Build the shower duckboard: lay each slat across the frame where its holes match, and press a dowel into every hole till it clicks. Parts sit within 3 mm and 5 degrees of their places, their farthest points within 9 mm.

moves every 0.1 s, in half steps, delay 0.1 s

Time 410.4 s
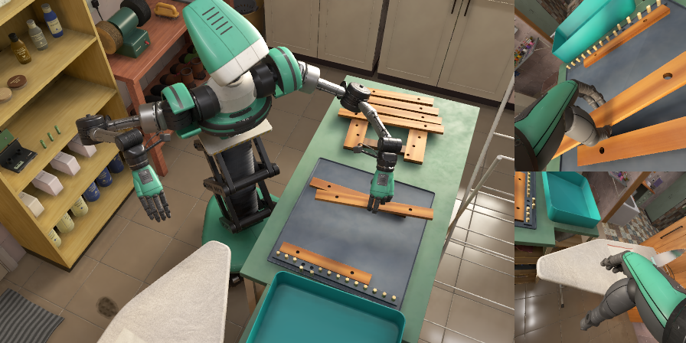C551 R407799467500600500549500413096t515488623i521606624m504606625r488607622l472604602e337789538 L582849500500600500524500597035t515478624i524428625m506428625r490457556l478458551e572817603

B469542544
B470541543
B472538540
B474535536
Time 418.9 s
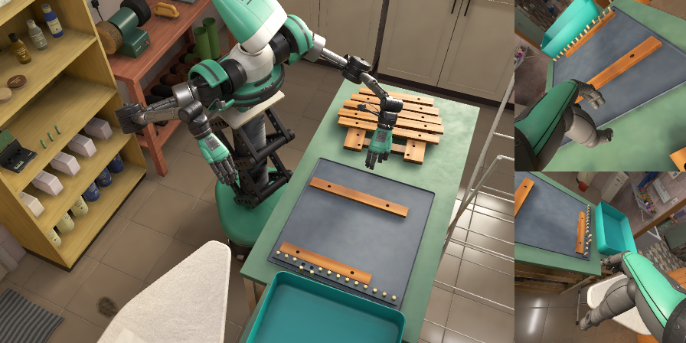C551 R449799496501600500567499425096t515488623i521606624m504606625r488607622l472604602e365789549 L580849536500600501540499592045t515483624i523423625m507423625r490460566l479461559e575820633

L451498409500504500500
L451500410500504500500
L458504418
L467510434497502499500
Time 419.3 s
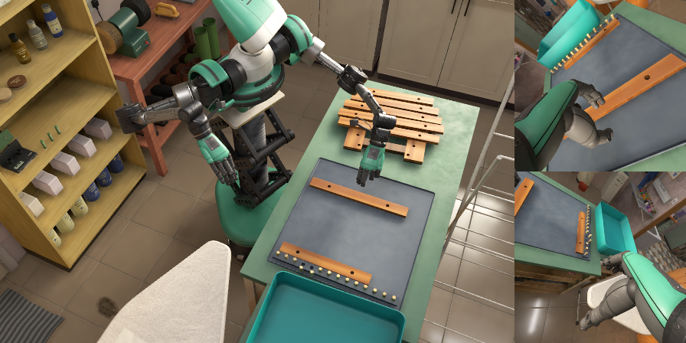C551 R449799495501600500567499425096t515488623i521606624m504606625r488607622l472604602e365789549 L570849516500600501543499590045t515483624i523423625m507423625r490460566l479461559e568816615

L481516460
L491520484
hold
L500504500
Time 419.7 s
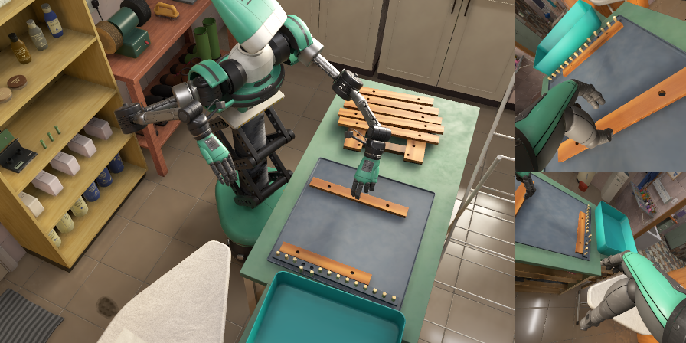C551 R448799495501600500567499425096t515488623i521606624m504606625r488607622l472604602e365789549 L566852509500600501543500590045t515483624i523423625m507423625r490460566l479461559e564816610

hold
L500500500
L501504502
L502520504
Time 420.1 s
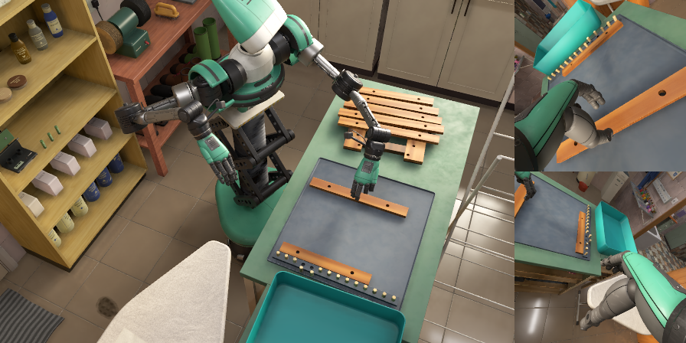C551 R448799495501600500567499425096t515488623i521606624m504606625r488607622l472604602e365789549 L566853509500600500543500590045t515483624i523423625m507423625r490460566l479461559e564816610

L503536505
L502542504
L501536502
L498528501
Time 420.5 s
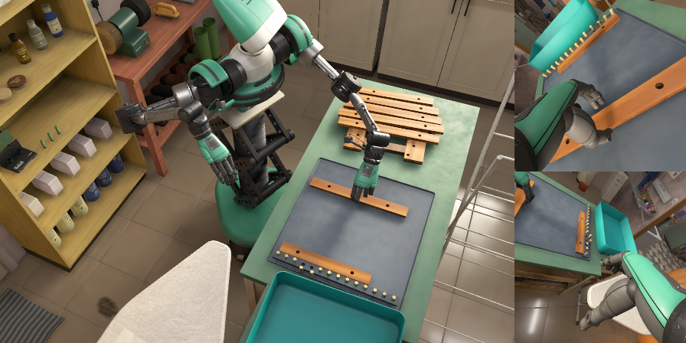C551 R449799495501600500567499425096t515488623i521606624m504606625r488607622l472604602e365789549 L566860509500600500543500590045t515483624i523423625m507423625r490460566l479461559e563819611

L498520501
L501510502
L501504502
hold
hold
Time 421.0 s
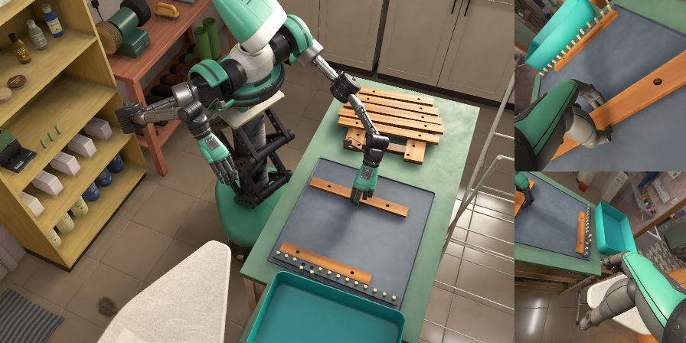C551 R448799496501600500567499425096t515488623i521606624m504606625r488607622l472604602e365789549 L566862510500600500543500590045t515483624i523423625m507423625r490460566l479461559e563820611

L500500500t500496500i500503500m500504500
L500498500t500495500i500504500m500505500
Li500505500m500505500
Lt500496500i500504500m500505500
Lt500501500i500504500m499500500
L501496502t501492499i500503500m500503499r500500499
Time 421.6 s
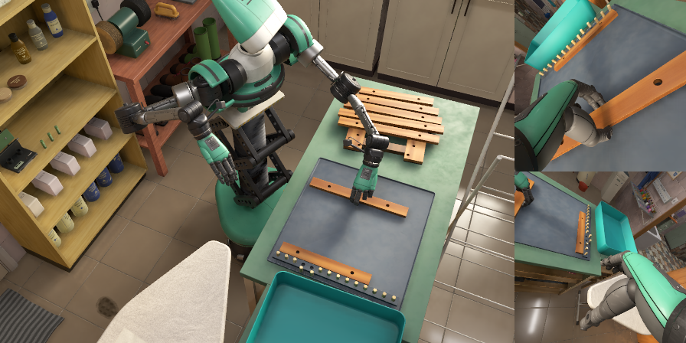C551 R448799495501600500567499425096t515488623i521606624m504606625r488607622l472604602e365789549 L566862510500600500543500590038t515481625i523428625m506428626r490460566l479461559e563820611

L501486502t501482496i499506498m500507497r500500497l500500498e507490501
L500472500t502475493i499509497m500511496e509484500
L500454500t502477494i499510498r500500497l501500497
L500444500t502477494i499511498m499512497r500500497
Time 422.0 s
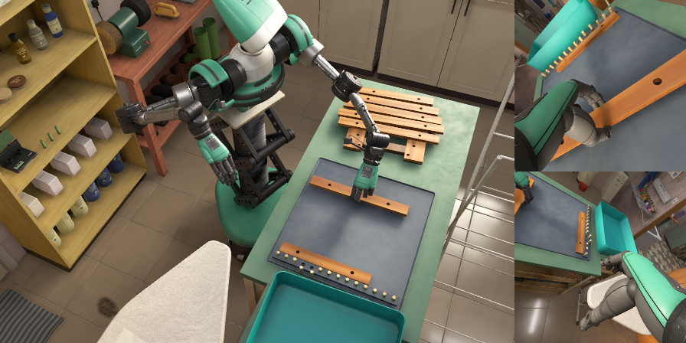C551 R449799495501600500567500425096t515488623i521606624m504606625r488607622l472604602e365789549 L566858510500600500543500590035t515478624i523428625m507428625r490460563l479461557e564818612

L500446500i499512498r500500497l501499498
L500460500r500500497l500500498
L500476500
Lm500512496r500499497l500500498
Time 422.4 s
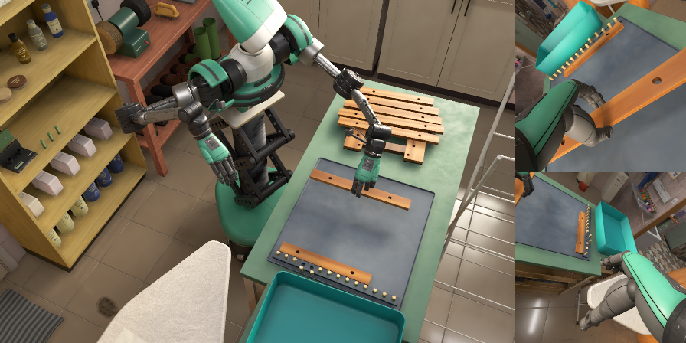C551 R449799495501600500567500425096t515488623i521606624m504606625r488607622l472604602e365789549 L566849510500600500543500590035t515478624i523428625m506428626r490460560l479460554e565815611

hold
hold
L510498518t501477494r499499498l500499498
L520498537
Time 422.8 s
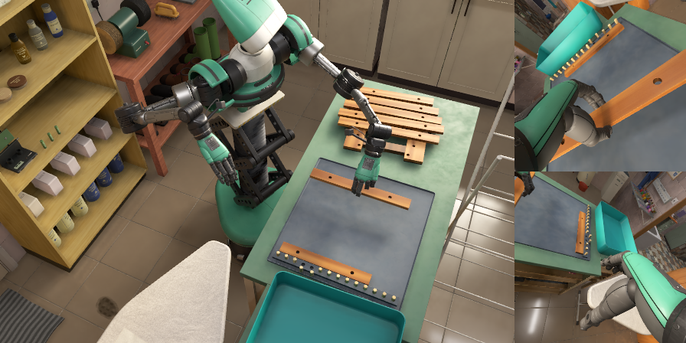C551 R448799495501600500567500425096t515488623i521606624m504606625r488607622l472604602e365789549 L567849511500600500543500590035t515478624i524428625m507428625r490459557l479460552e566815612

L534498563500498500500
L544498581500496500500r500498499l500499499
L553500594500494500500
L553498599500494500500
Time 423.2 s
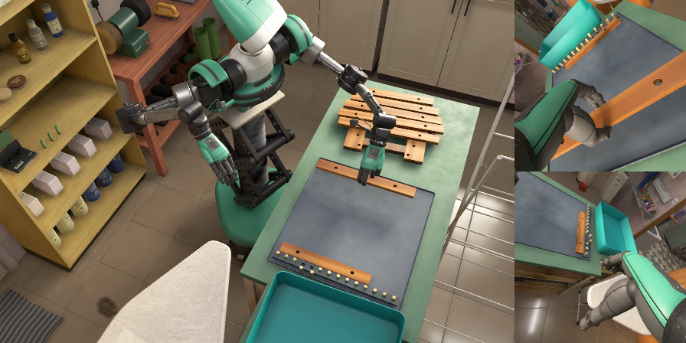C551 R449799495501600500567500425096t515488623i521606624m504606625r488607622l472604602e365789549 L576849526500600500541500591035t515478624i524428625m507428626r490457556l478458551e573820627

L555498602e534506596
L555498602501496502500e527500597
L555500602501494502500e519496594
L555498602501494502500
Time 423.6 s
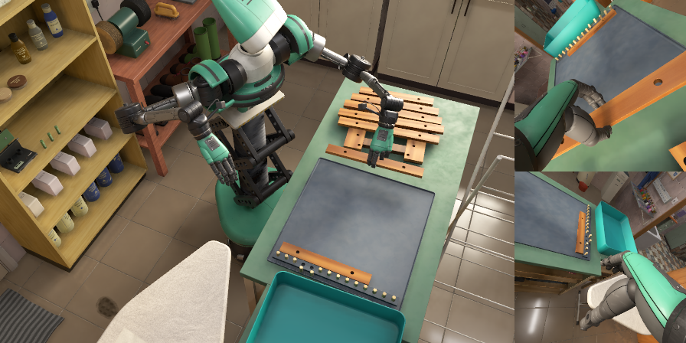C551 R449799495501600500567499425096t515488623i521606624m504606625r488607622l472604602e365789549 L587849547500600499537501593035t515478624i524428625m507428626r490457556l478458551e579821647

L555498602502494499500
L556500599502496499500
L552502592501496502500
L546506580501496502500
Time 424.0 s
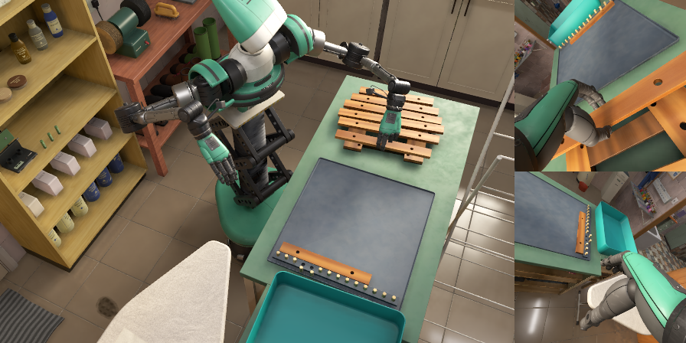C551 R449799496501600500567500425096t515488623i521606624m504606625r488607622l472604602e365789549 L598849568500600499534500594035t515478624i524428625m507428626r490457556l478458551e579818666

L530514555
L514520526
L505514509
L501504502
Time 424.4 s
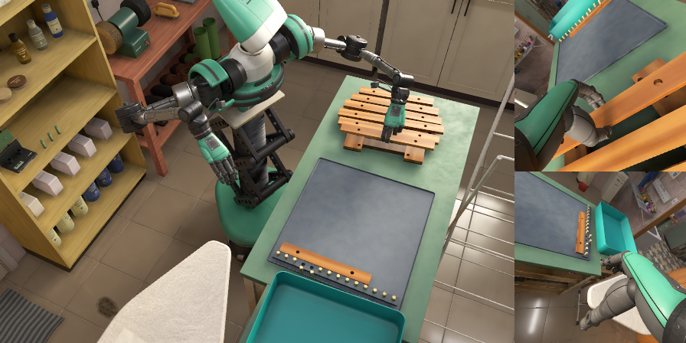C551 R449799496501600500567499425096t515488623i521606624m504606625r488607622l472604602e365789549 L602853576500600500533500594035t515478624i524428625m507428626r490457556l478458551e578817672

hold
hold
L497508499500498500500
L496520500500496500500
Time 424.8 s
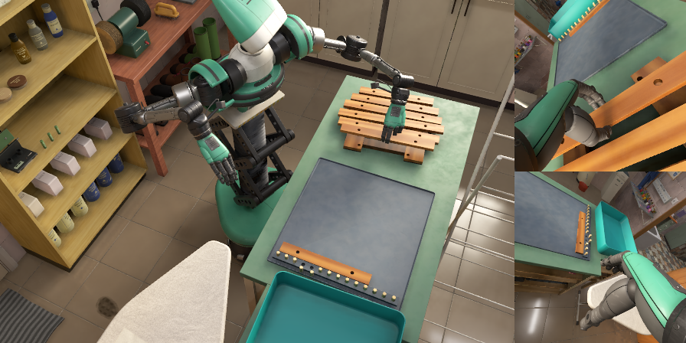C551 R449799496501600500567499425096t515488623i521606624m504606625r488607622l472604602e365789549 L602853576500600500533500595035t515478624i524428625m507428626r490457556l478458551e578817672

L496522500
L497518499500498500500
L499514498
L500512500
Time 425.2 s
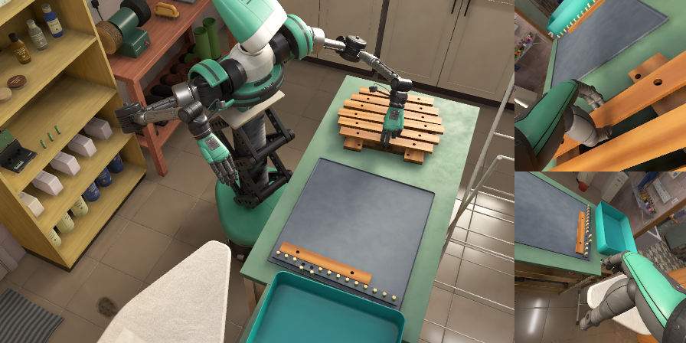C551 R449799495501600500567500425096t515488623i521606624m504606625r488607622l472604602e365789549 L602858575500600500531500595035t515478624i524428625m507428626r490457556l478458551e578819673

hold
Lt503477494
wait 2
Lt501488498i499506499m500506498
L500498500t499500500i500501500m500501500
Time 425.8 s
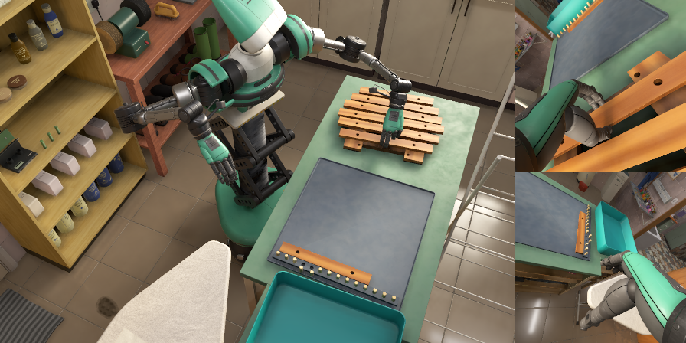C551 R449799496501600500567499425096t515488623i521606624m504606625r488607622l472604602e365789549 L602858575500600500531500595037t515480625i524428626m507428626r490457556l478458551e578819673

Lt500501500i500499500m500499500
L500498500502500499500t500501500i500498500m500498500
L499498498505500497500t500501500i500497500m500497500
L498496496512500496500t500502500i500497500m500497500
L497492495519500494500t500503500m500497500
L499490494525500491500
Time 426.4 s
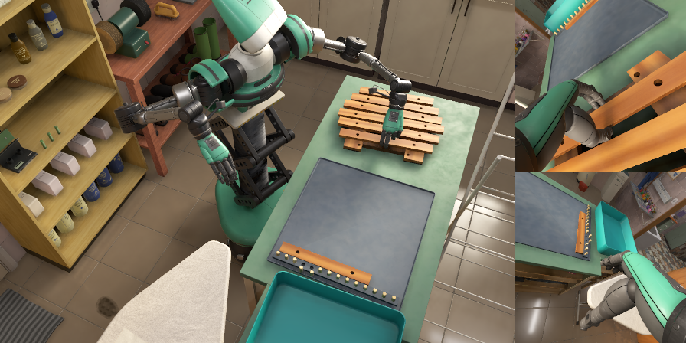C551 R449799496501600500567499425096t515488623i521606624m504606625r488607622l472604602e365789549 L602858575502600506531494595042t515482625i524424626m507424626r490457556l478458551e579818669

L499492494525500491500i500499500r500502502l500501502
L499494498521500493500r500501504l500501503
L500496504512500496500r500503505l501502506
L503498510m499500500r500501506l500501504
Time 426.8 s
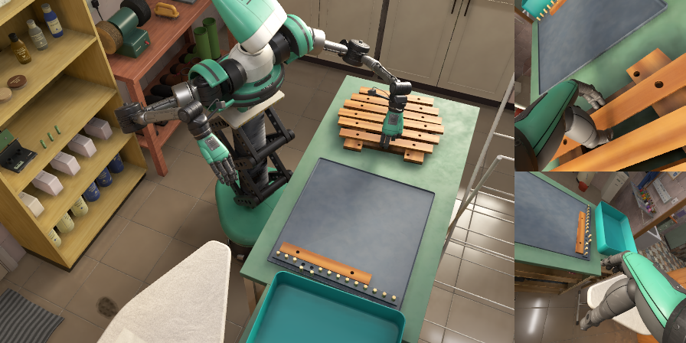C551 R449799495501600500567500425096t515488623i521606624m504606625r488607622l472604602e365789549 L602856575507597522530477593045t515484625i524423626m507423626r490459559l478459553e580817663

L503500510r500500504l500500502
Lr500499503l500500502
Lr500500502
Lt500499500
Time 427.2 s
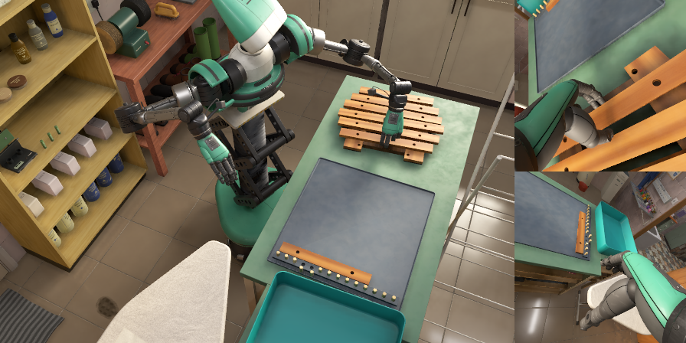C551 R448799496501600500567499425096t515488623i521606624m504606625r488607622l472604602e365789549 L602856577508597522530476592046t515484625i524423626m506423626r490459564l478460557e580817664

Lr500501501l501500501
L502498504r500500501
L503498505500502500500l501500501
L504500507
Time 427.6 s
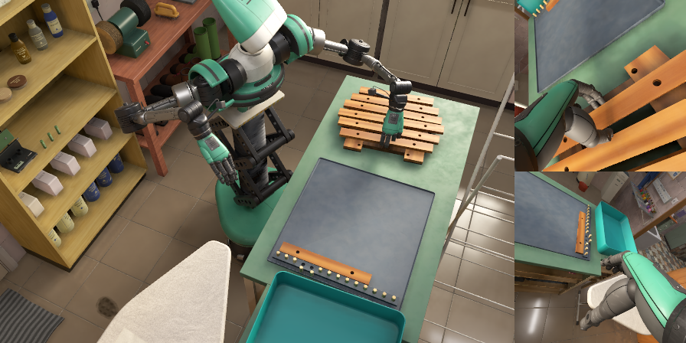C551 R448799495501600500567499425096t515488623i521606624m504606625r488607622l472604602e365789549 L603856577508597522530476592045t515483625i524423626m506422626r490460566l479460559e580817664

L504498507500502500500l500501501
L502490504
L499482498
L498474496492500502500
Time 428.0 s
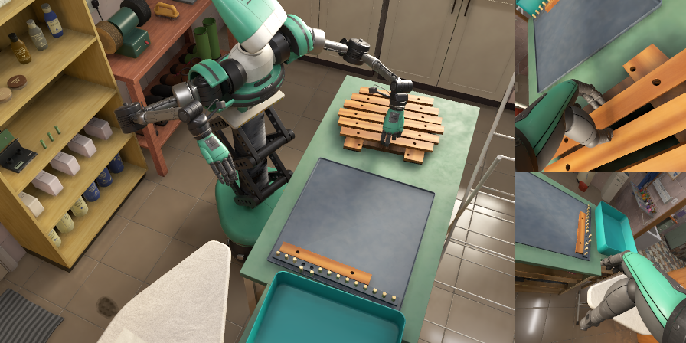C551 R449799496501600500567499425096t515488623i521606624m504606625r488607622l472604602e365789549 L603855578508597522531476592045t515483625i524423626m506423626r490460566l479461559e580816665

L498472496483500507500
L500476500475500509500
L501482502473500510500
L500488500480500509500
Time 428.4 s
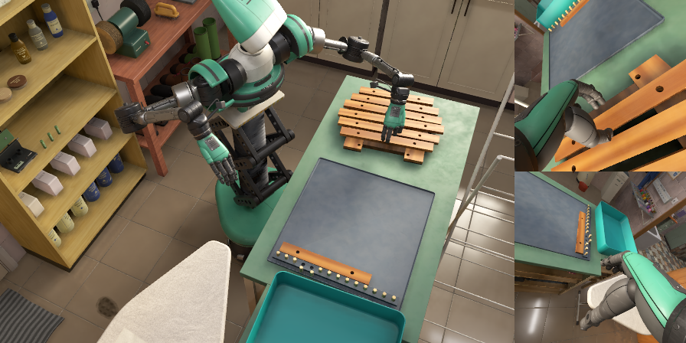C551 R449799496501600500567499425096t515488623i521606624m504606625r488607622l472604602e365789549 L603850577503600507532493594045t515483625i524423626m506423626r490460566l479461559e579816670

L500492500487500505500
L500496500492500502500
Le501494506
hold
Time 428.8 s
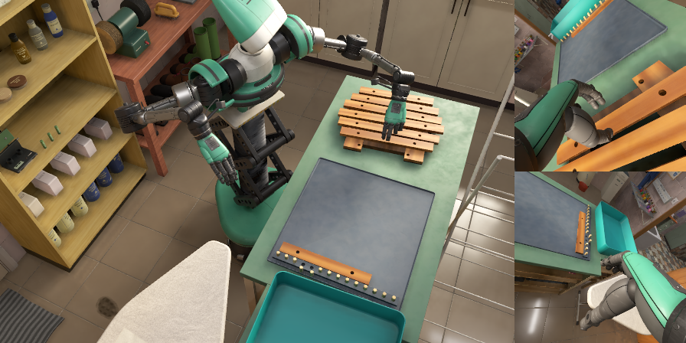C551 R448799495501600500567500425096t515488623i521606624m504606625r488607622l472604602e365789549 L602849576500600500532500595045t515483625i524423626m506423626r490460566l479461559e579816672

hold
B501499500
B504494497
B509483491
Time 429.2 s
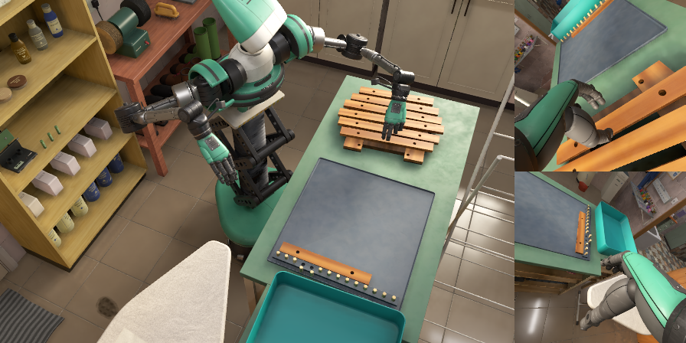C551 R448798495500600500566499425096t515488623i521606624m504606625r488607622l472604602e364789548 L602849576500600500533500595045t515483625i524423626m506423626r490460566l479461559e579815671

B515471485
B521460480
B525452475
B528446472
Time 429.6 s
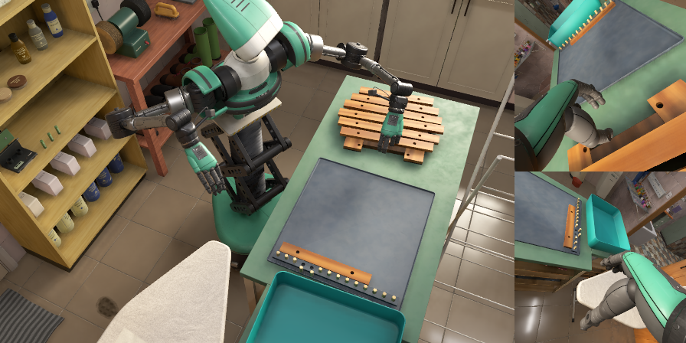C551 R434799480500600500562499422096t515488623i521606624m504606625r488607622l472604602e354789538 L593849551500600500538500593045t515483625i524423626m506423626r490460566l479461559e575815649

B529444471
B529444471
B527447472
B524452475
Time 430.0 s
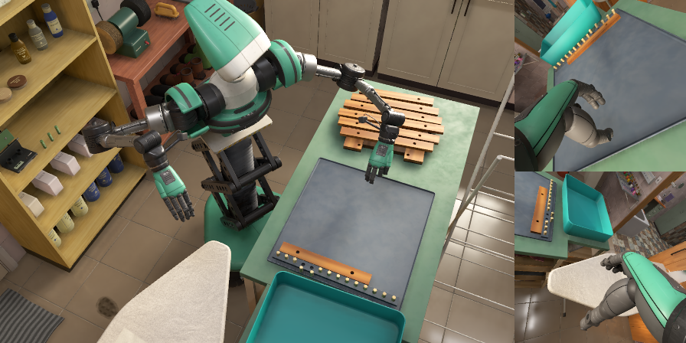C551 R412799458501600500555500417096t515488623i521606624m504606625r488607622l472604602e337789523 L576849516500600500545500589045t515483625i524423626m506423626r490460566l479461559e566815615

B520461479
B515471485
B509483491
hold
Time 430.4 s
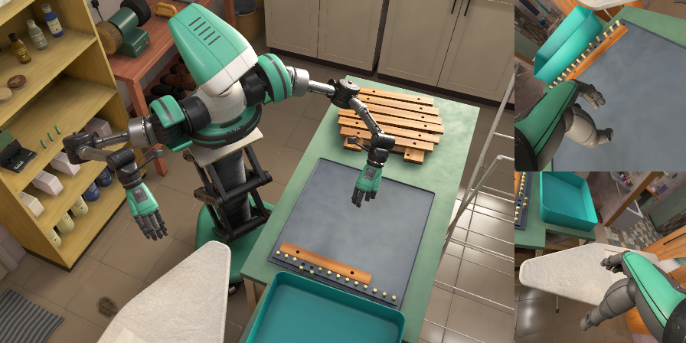C551 R398799446501600500551500414096t515488623i521606624m504606625r488607622l472604602e326789516 L565849497501600501550499587045t515483625i524423626m506423626r490460566l479461559e560815596

hold
hold
hold
hold
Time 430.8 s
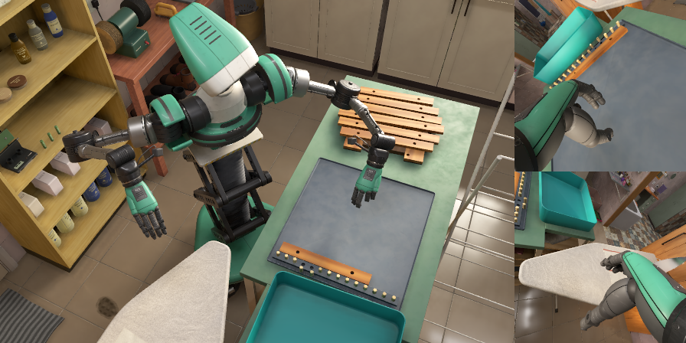C551 R399798448500600499551499414096t515488623i521606624m504606625r488607622l472604602e327789516 L566849498500600500550500587045t515483625i524423626m506423626r490460566l479461559e560815596

L489498483
L480498470
L468500451500498500500
L458500436500496500500
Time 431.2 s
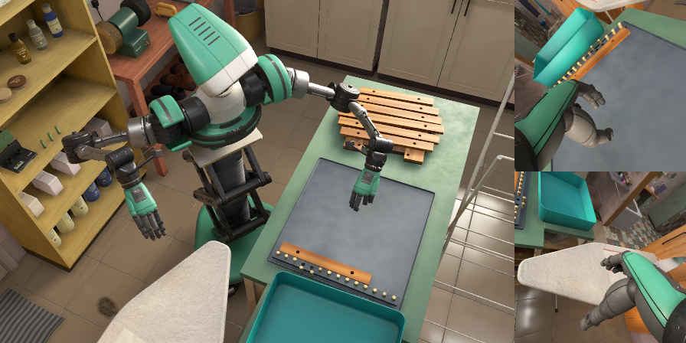C551 R398799447501600500551499414096t515488623i521606624m504606625r488607622l472604602e326789516 L561849492500600500549500587045t515483625i524423626m506423626r490460566l479461559e560817591

L449498423
L445498414500496500500
L442498410
L443498412
